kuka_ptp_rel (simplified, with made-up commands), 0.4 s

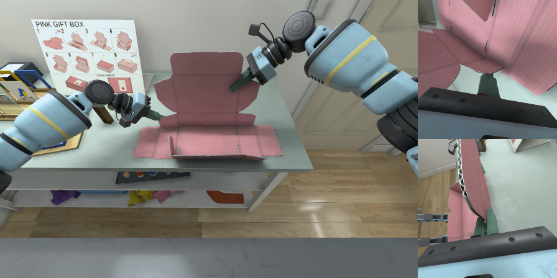R joints 110 27 -72 63 116 -76 -57, 634 -81 982, -4 71 -71, 100 2 -5, 2. L joints 88 43 -64 79 102 -58 27, 621 181 849, 21 -68 -70, 0 71 -70, 0. Torso joints 390. Base. Head 0 53. Camera 193 0 1285, 60 0 -80, 0 -100 0

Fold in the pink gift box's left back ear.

R: PTP_REL {A1 0.06, A2 -0.03, A3 0.00, A4 -0.07, A5 0.02, A6 -0.04, A7 -0.01}
R: GRIP(0.0)
L: PTP_REL {A1 -0.99, A2 3.65, A3 -4.20, A4 14.81, A5 -8.79, A6 8.69, A7 14.15}
L: GRIP(0.1)
